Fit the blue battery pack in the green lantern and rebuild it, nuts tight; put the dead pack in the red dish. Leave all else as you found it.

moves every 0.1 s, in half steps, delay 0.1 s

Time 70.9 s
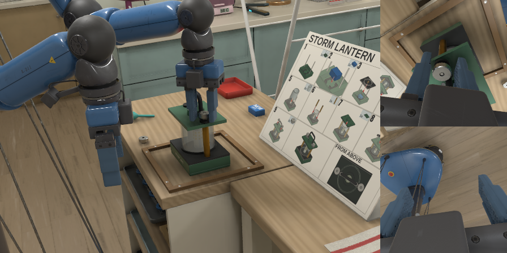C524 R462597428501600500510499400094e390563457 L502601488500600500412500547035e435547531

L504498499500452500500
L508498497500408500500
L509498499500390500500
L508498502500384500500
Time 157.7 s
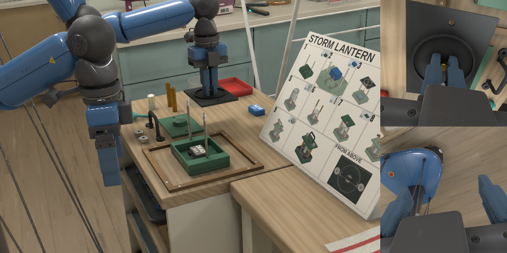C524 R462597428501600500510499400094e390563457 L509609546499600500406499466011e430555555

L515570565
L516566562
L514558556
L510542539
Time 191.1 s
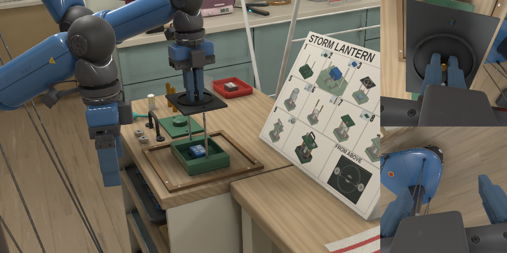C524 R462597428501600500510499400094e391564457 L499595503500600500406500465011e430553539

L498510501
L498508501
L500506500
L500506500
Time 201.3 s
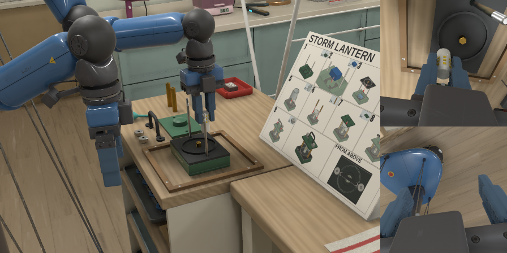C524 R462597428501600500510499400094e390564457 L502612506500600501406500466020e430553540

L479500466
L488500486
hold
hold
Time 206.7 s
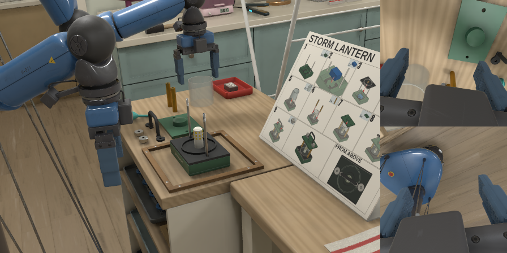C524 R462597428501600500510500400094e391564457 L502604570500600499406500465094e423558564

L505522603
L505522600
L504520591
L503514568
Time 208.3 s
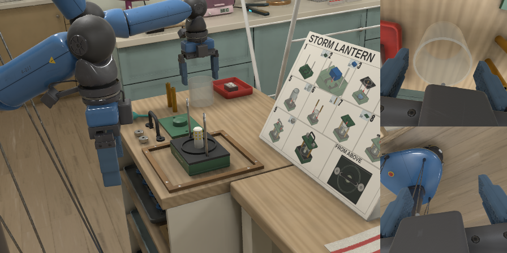C524 R462597428501600500510499400094e391564457 L503619601500600500406500465094e428555573

L500536500500502500500
L501526502
L500518500
hold
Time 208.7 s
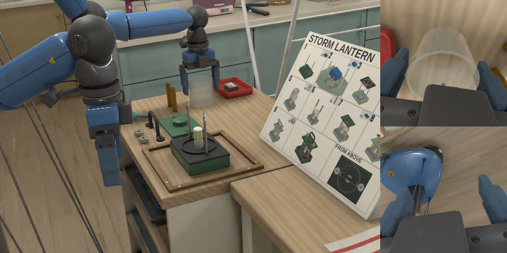C524 R462597428501600500510499400094e391564457 L503625601500600500406500466094e429555574

hold
L500500500500500500475
hold
hold
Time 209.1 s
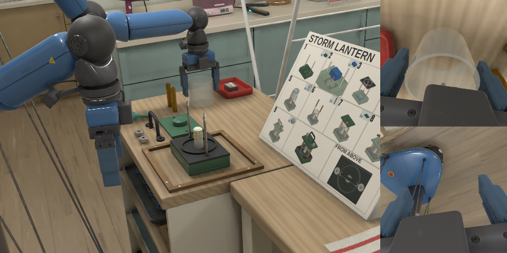C524 R462597428501600500510499400094e391564457 L503626601500600500406500466094e429555574

hold
hold
hold
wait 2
L500490500
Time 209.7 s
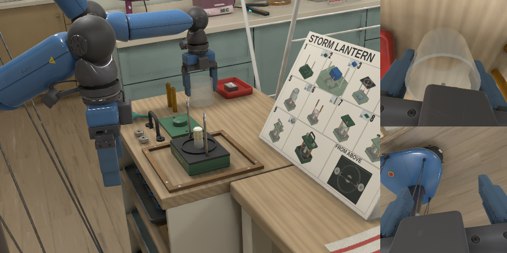C524 R462597428501600500510499400094e391564457 L503626601500600500406500466079e429555574

L500478500
L500462500
L500450500
L499458498
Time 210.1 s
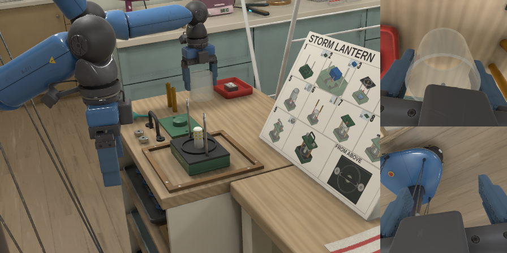C524 R462597428501600500510499400094e391564457 L503618601500600500406500466079e428555573

L497472499
hold
L500496500
hold
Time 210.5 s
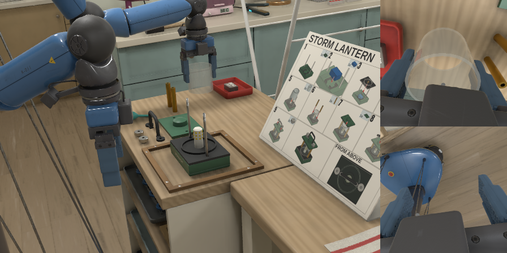C524 R462597428501600500510499400094e391564457 L503614601500600500406500466079e428555573

hold
L501494487
L504488471
L506478448
L508470427
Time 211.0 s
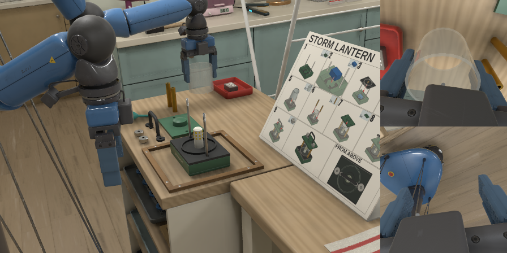C524 R462597429501600499510499400094e391564457 L504613596500600500406500466079e427556571

L510466411
L510464404
L510464404
L508464405
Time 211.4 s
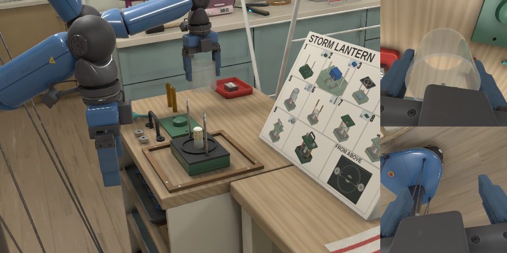C524 R462597428501600500510499400094e390564457 L506605576500600500406500466079e427557564

L508462405
L506462406
L505464405
L504464406
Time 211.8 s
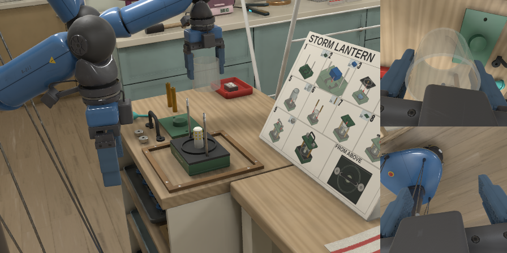C524 R462597428501600499510499400094e391564457 L507597555500600500406500466079e430556557

L502462404
L500462403
L496464406499500498500
L492466406498500497500
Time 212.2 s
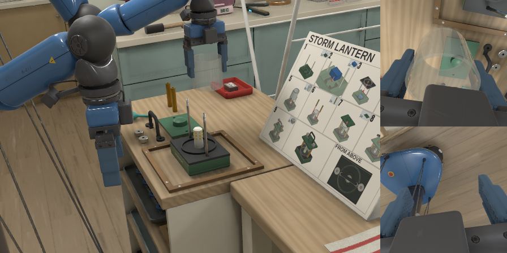C524 R462597428501600500510499400094e391564457 L508589534500600500406500466079e433553549

L489470406497500495500
L484480405
L475496413499500503500
L468510425501500504500
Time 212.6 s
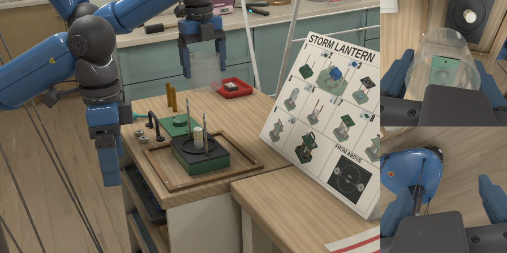C524 R462597428501600499510499400094e391564457 L504584513502600499406502466079e434552541

L471516447501500504500
L480514470
L489506488
hold
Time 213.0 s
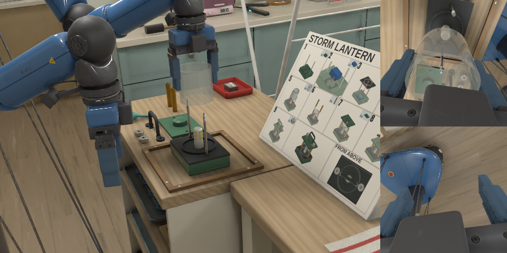C524 R462597428501600500510499400094e391564457 L499587502500600500406500466079e432552538

hold
L501500502
L500502500
L500510500
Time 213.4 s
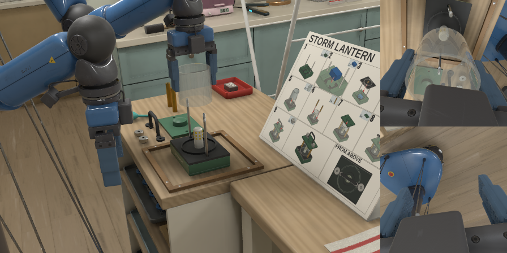C524 R462597428501600500510499400094e391564457 L499587503500600500406500466079e432552538

L498524501
L498542501
L500556500
L500562500
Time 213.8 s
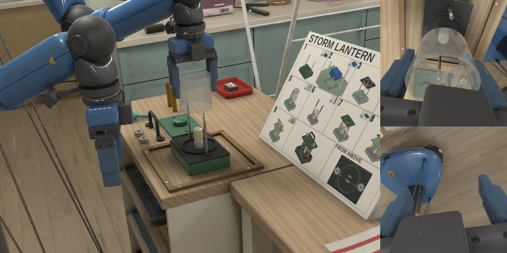C524 R462597428501600500510499400094e391564457 L499594503499600500406499466079e430553539

L500564500
L500562500
L500560500
L498546501
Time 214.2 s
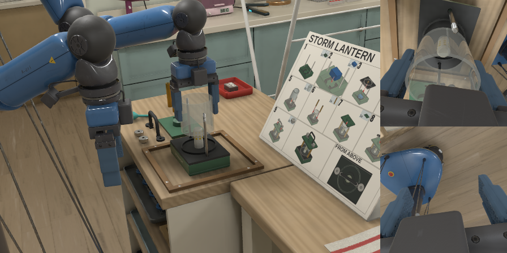C524 R462597428501600500510499400094e391564457 L499608503499600500406499466079e429554540

L498530501
hold
L500502500
hold
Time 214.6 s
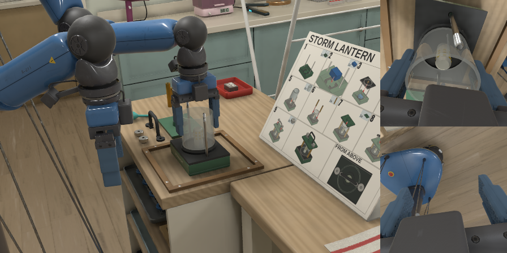C524 R462597428501600500510499400094e391564457 L499614503500600500406500466079e428554540

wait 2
L498502501
L498504501
L500508500
L500508500
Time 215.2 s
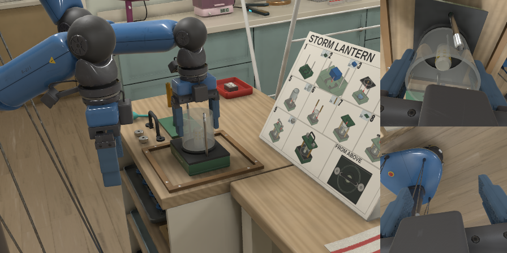C524 R462597428501600500510499400094e391564457 L499615503500600500406500466079e428554540

L499508498
L499506498
L500502500
hold
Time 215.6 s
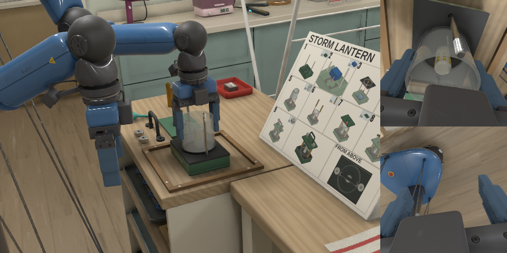C524 R462597428501600500510499400094e391564457 L499617503500600500406500466079e428554540

hold
L498502501502500499514
hold
hold
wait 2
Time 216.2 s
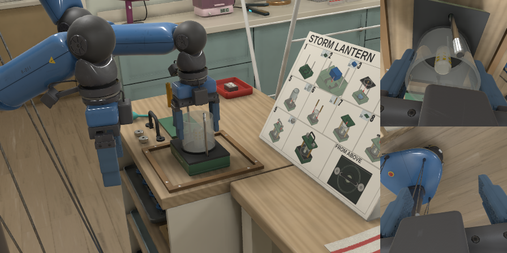C524 R462597428501600500510499400094e390564457 L499617503500600500406500466085e428554540

hold
hold
hold
L500486500
L500472500
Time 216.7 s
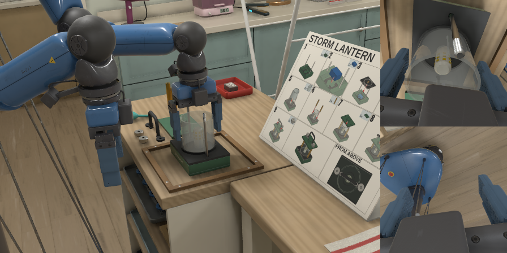C524 R462597428501600500510499400094e391564457 L499617503500600501406500466093e428554540

L500448500
L499428503
L495420521
L490424543500500500460
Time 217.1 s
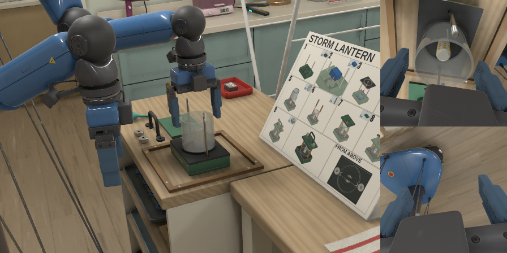C524 R462597428501600500510499400094e391564457 L499604503501600501406501466093e428554541

L484446569500500500460
L479472590501500502460
L478498600501498502460
L477512601500498500460
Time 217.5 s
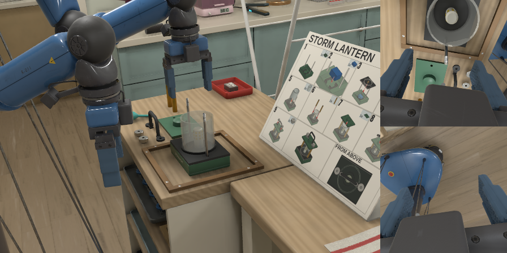C524 R462597428501600500510500400094e391564457 L495594519501600500406501466068e422558548

L475518599501500502469
L477520598
L479522597
L477524598500500500500
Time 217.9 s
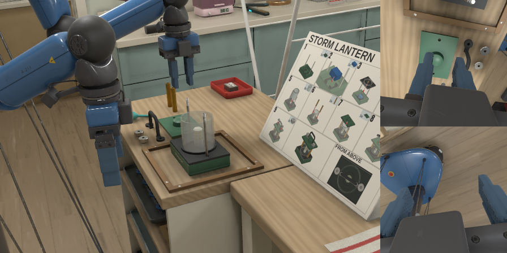C524 R462597428501600500510500400094e391564457 L490598541500600500406500465030e413561556

L477524598
L477522598
L477522598
L479524597
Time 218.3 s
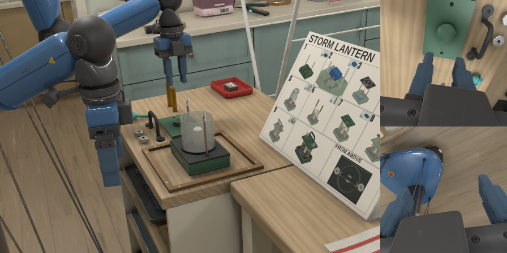C524 R462597428501600500510500400094e391564457 L485603563500600499406500465030e406563561

L479524597
L478522595
L480520591
L481518586
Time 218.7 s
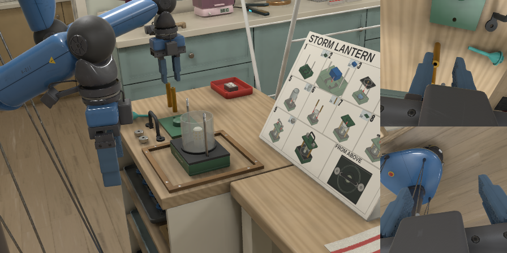C524 R462597428501600500510500400094e391564457 L480608584500600499406500465030e404563564

L488514564
L493508539
L497504517
hold
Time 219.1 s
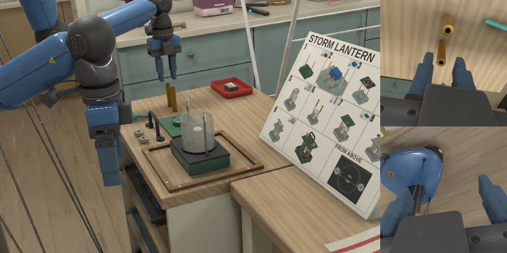C524 R462597429501600500510499400094e391564457 L477611597500600500406500465030e404563566

hold
hold
hold
L501510502
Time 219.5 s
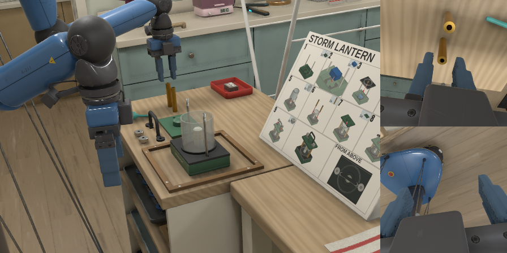C524 R462597428501600500510499400094e391564457 L477611596500600500406500465030e404563566

L501522502
L499538503
L498550501
L500548500
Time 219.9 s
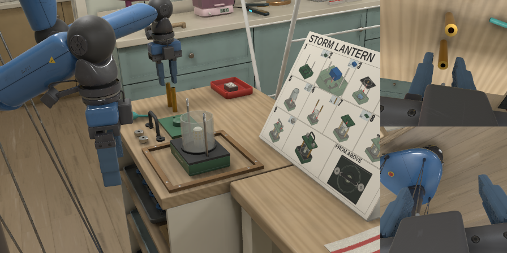C524 R462597428501600500510499400094e391564457 L477618597500600500406500465030e404563565

L500540500
L500530500
L500520500
L500508500
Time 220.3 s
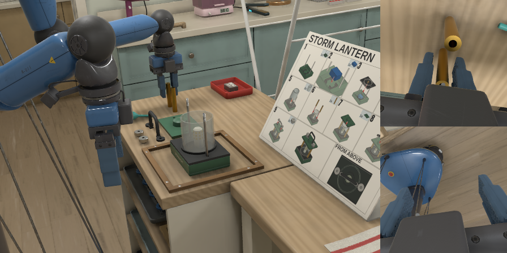C524 R462597428501600500510499400094e391564457 L477626597500600500406500465030e404563565

hold
hold
L500500500500500500470
hold
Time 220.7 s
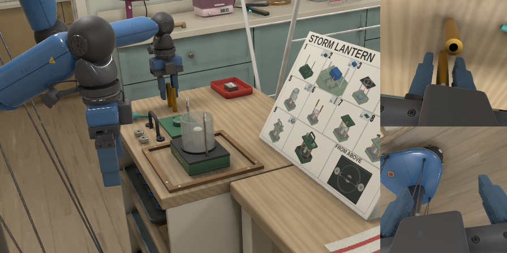C524 R462597428501600500510499400094e391564457 L477627597500600500406500465030e404563565

hold
hold
hold
hold
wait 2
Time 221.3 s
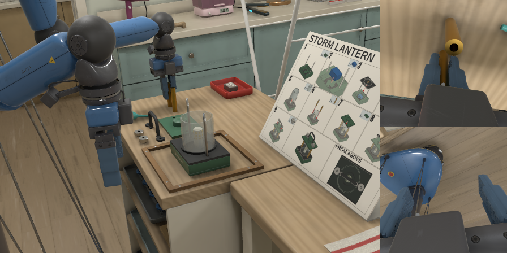C524 R462597428501600500510499400094e391564457 L477627597500600500406500465014e404563565

L499490498
L499478498
L500462500
L500450500
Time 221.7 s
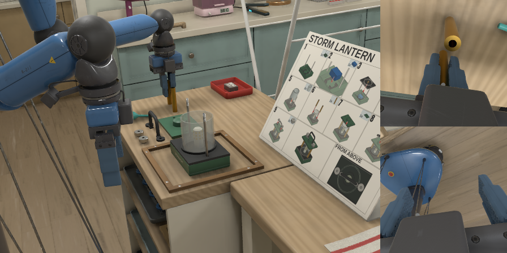C524 R462597428501600500510499400094e391564457 L477622597500600500406500465014e404563565

L500458500
L500474500
L500486500
hold
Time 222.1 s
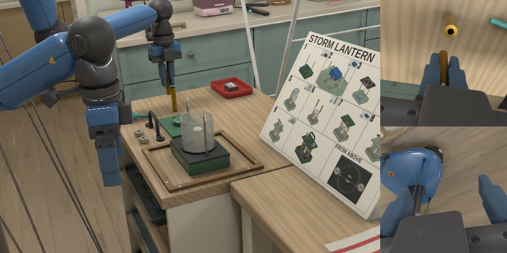C524 R462597428501600500510499400094e391564457 L477615597500600500406500465014e404563565

hold
hold
L503488493
L507470486
L512448472
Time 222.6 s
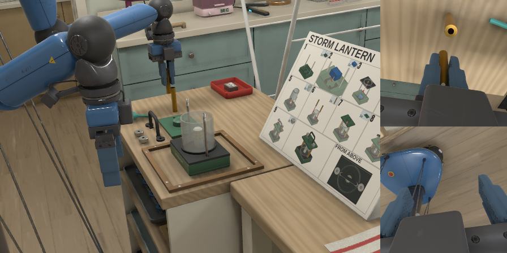C524 R462597428501600500510499400094e391564457 L478613596500600500406500465014e405563565

L520432458
L530440438
L537456419
L540470410
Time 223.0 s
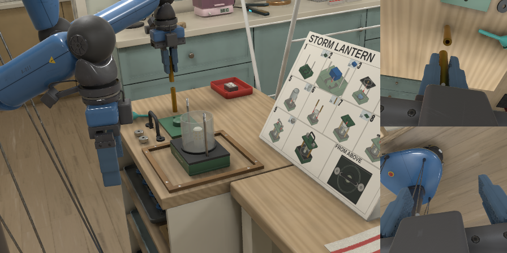C524 R462597428501600499510499400094e390564457 L483601585500600501406500465014e409562564

L541480404
L539484401
L535484401
L532484401
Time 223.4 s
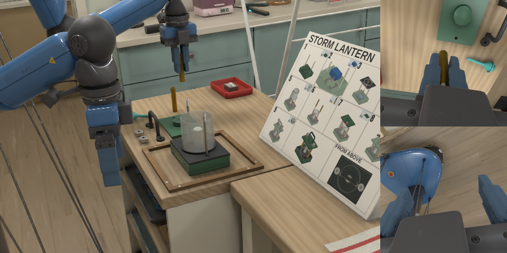C524 R462597428501600499510499400094e391564457 L492596563500600501406500465014e417561560

L529484400
L526482400
L525482398
L522484398
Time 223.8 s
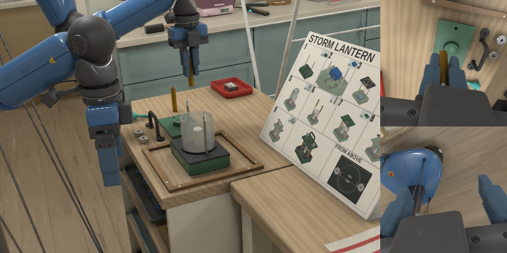C524 R462597428501600499510499400094e390564457 L498592541500600501406500465014e425558553

L518484398
L515482398
L512482397
L510482397
